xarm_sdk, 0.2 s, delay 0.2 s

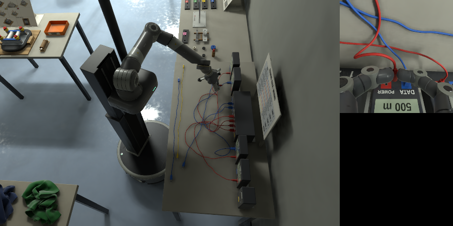R 455 486 73, 36 24 -90, -45 89 6, 4, tips 0 -16 158, 30 122 159, 0 11 161, -30 126 155. Base. Camera 731 -588 1507, -30 42 -86, 89 45 -8
arm.set_servo_cartesian([455.3, 485.5, 73.0, 176.1, 25.6, -154.7])
arm.set_gripper_position(22)
arm.move_thumb(0.0, -16.4, 158.2)
arm.move_index(30.3, 122.1, 159.4)
arm.move_middle(0.0, 10.8, 160.6)
arm.move_ring(-30.3, 126.5, 155.0)
base.move(0.0, 0.0, 0.0)

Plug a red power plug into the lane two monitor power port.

arm.set_servo_cartesian([475.3, 479.6, 52.5, 176.5, 25.7, -158.9])
arm.set_gripper_position(0)
arm.move_thumb(0.0, -3.7, 150.2)
arm.move_index(30.3, 123.0, 158.8)
arm.move_middle(0.0, -7.9, 147.9)
arm.move_ring(-30.3, 126.1, 155.0)
